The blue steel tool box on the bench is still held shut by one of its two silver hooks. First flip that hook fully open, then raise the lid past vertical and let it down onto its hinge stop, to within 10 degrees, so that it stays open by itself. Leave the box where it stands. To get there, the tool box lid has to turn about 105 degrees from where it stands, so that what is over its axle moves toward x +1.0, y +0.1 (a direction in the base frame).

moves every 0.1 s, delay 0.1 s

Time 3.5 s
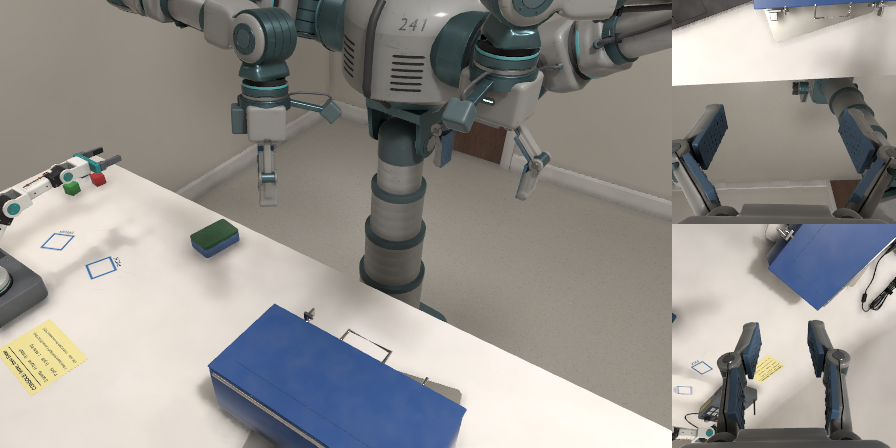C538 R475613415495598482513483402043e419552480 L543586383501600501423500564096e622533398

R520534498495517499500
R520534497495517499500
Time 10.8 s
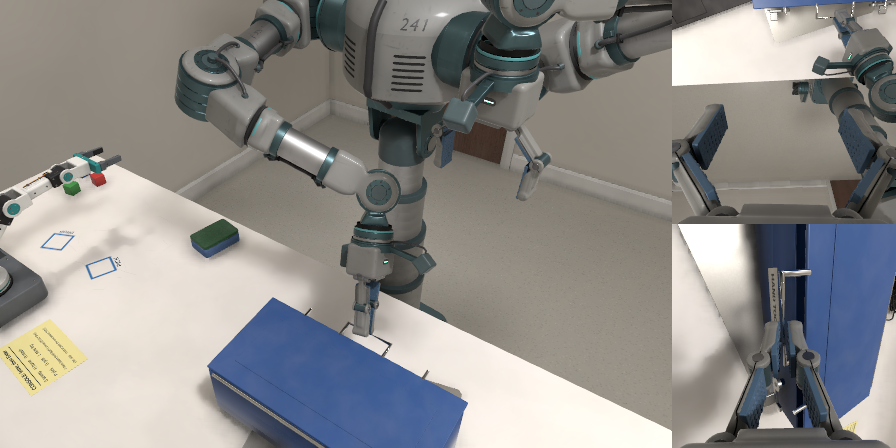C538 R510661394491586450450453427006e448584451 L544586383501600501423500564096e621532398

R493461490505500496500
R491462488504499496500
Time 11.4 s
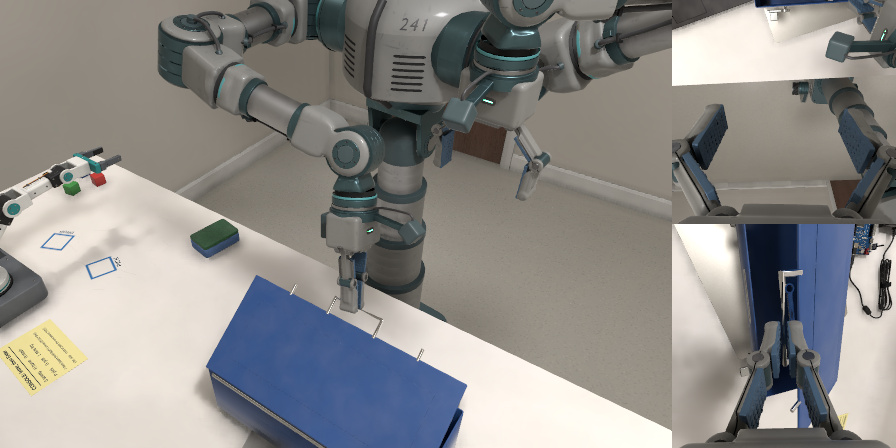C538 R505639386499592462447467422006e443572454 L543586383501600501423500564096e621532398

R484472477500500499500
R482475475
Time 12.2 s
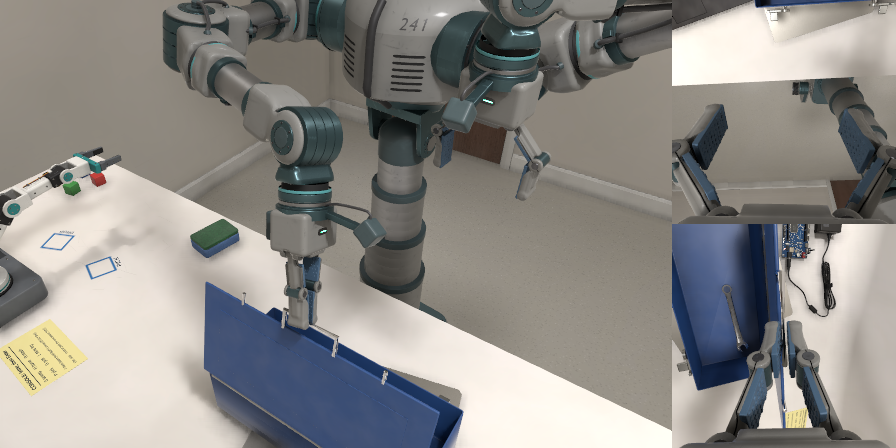C538 R488622362496590457448462423005e446567452 L543586383501600501423500564096e621532398

R482495475492500505500
R485497479492500505500
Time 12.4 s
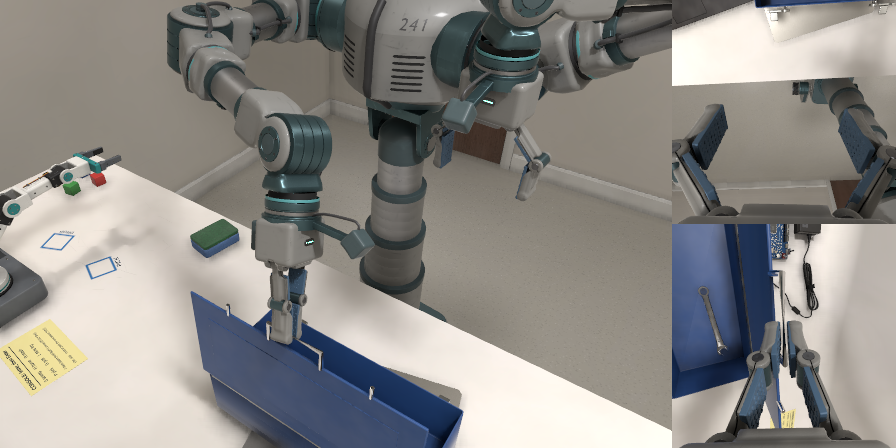C538 R484621356493588453450456426006e448568452 L543586383501600501423500564096e621532398

R487499482493500505500
R490499486494499504500
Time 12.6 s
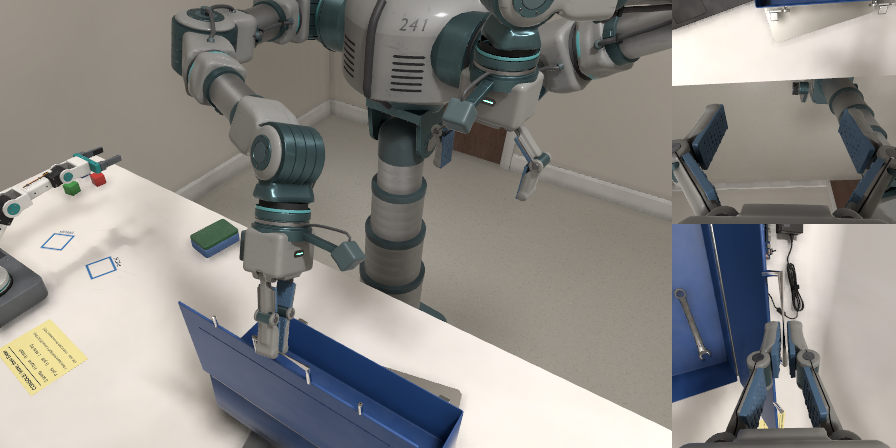C538 R481622351490585448451451428006e450568451 L543586383501600501423500564096e621532398

R492499489494499504500
R494499493495500503500
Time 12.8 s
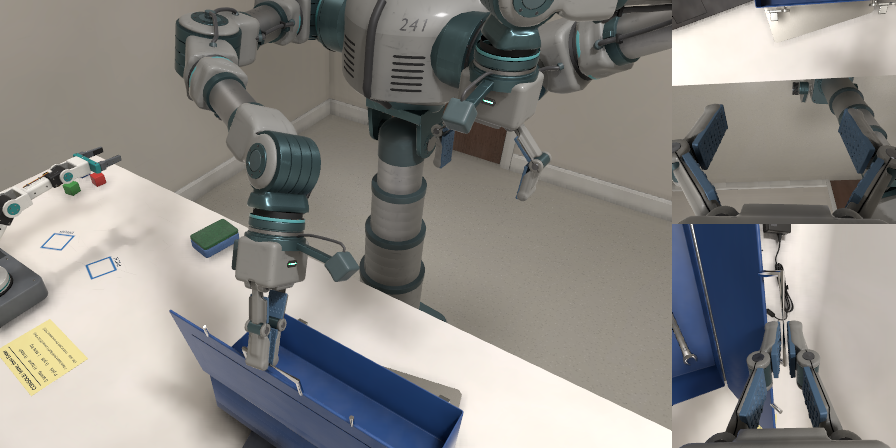C538 R479622347488583445453447430006e451569450 L543586382501600501423500564096e621532398

R496498496497500502500
R498498499
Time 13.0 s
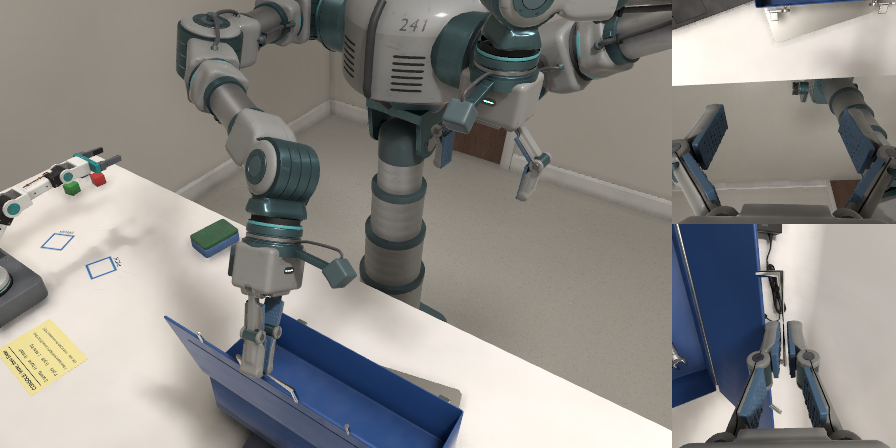C538 R478623345486581443454444431006e452570450 L543586382501600501423500564096e621532398

hold
R500497502499500500500
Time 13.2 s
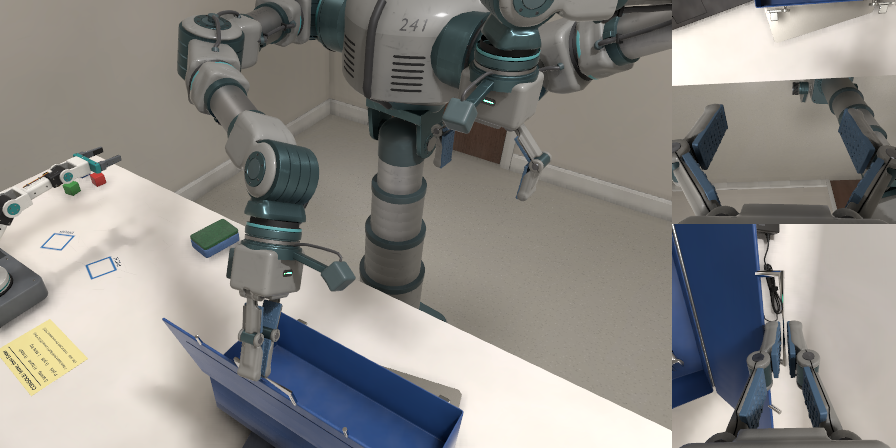C538 R477623345486581443454443432005e452570449 L543586383501600501423500564096e621532398

hold
R500497502499500500515
hold
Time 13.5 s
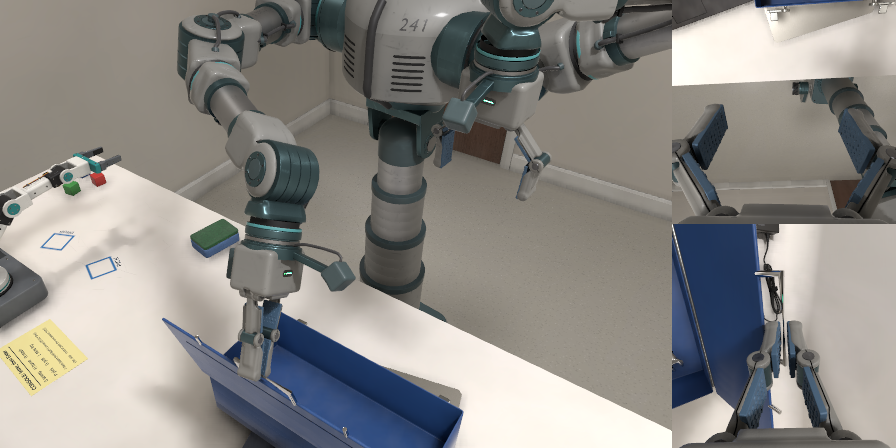C538 R477623345486581443454443432006e452570449 L543586383501600501423500564096e621532398

R500497503
R500497504
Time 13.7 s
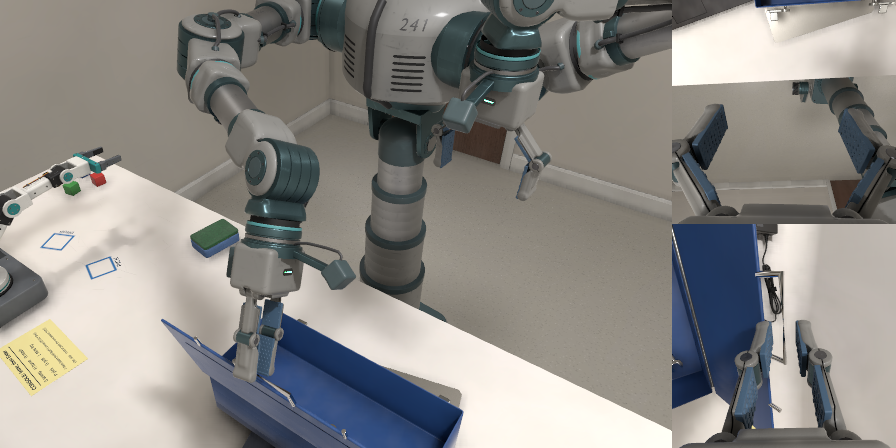C538 R477622345486580442454443432021e452570449 L544586383501600501423500564096e621532398

R501495505500500500503
R502490509
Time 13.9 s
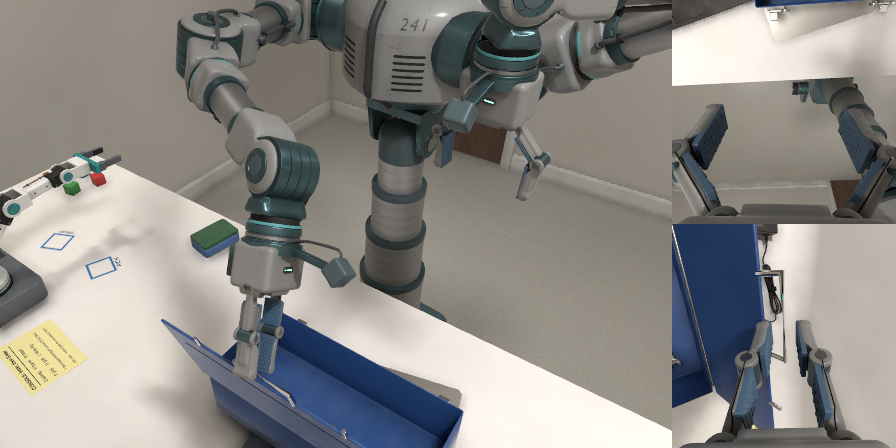C538 R477622345486580442454443432023e451570450 L544586383501600501423500564096e621532398

R503484514500500500540
R506479520500500500540
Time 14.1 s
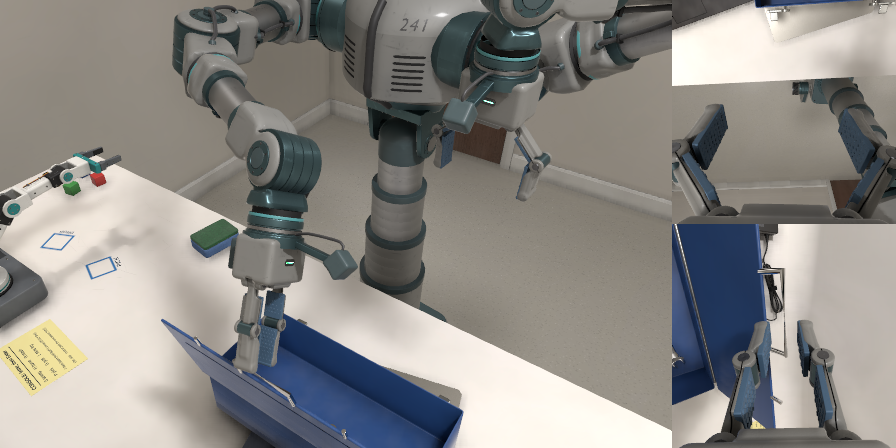C538 R478620347486580442454443432026e450569450 L544586382501600501423500564096e621532398

R509477524500500499540
R511478527500500500540e491480509
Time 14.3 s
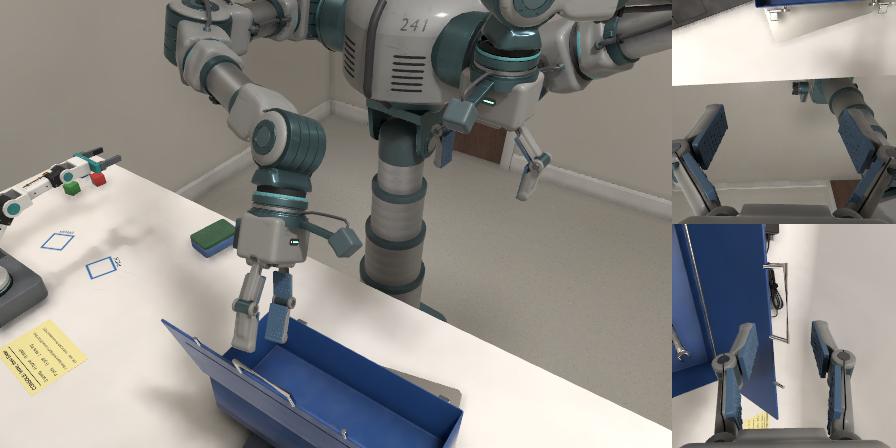C538 R479615352486580442454443432059e447565452 L544586383501600501423500564096e621532398

R512481528501500500531
R512485526
